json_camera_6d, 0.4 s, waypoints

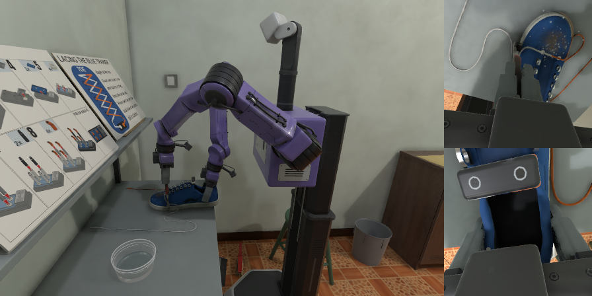R -75 205 1045, -30 92 26, -12 -31 94, 73. L -221 123 919, -10 92 37, -31 -38 87, 9. Base. Camera 567, 2 -95 -31
{"right": {"position": [-0.075, 0.205, 1.045], "rotation": [-0.946, -0.257, -0.199, -0.115, -0.308, 0.945], "gripper": 0.073}, "left": {"position": [-0.221, 0.123, 0.919], "rotation": [-0.945, 0.031, -0.326, -0.313, -0.379, 0.871], "gripper": 0.009}, "base": [0.000, 0.000, 0.000]}

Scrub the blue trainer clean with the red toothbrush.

{"right": {"position": [-0.076, 0.211, 1.047], "rotation": [-0.946, -0.246, -0.209, -0.127, -0.311, 0.942], "gripper": 0.063}, "left": {"position": [-0.256, 0.125, 0.917], "rotation": [-0.979, -0.185, -0.083, 0.002, -0.420, 0.907], "gripper": 0.000}, "base": [0.000, 0.000, 0.000]}
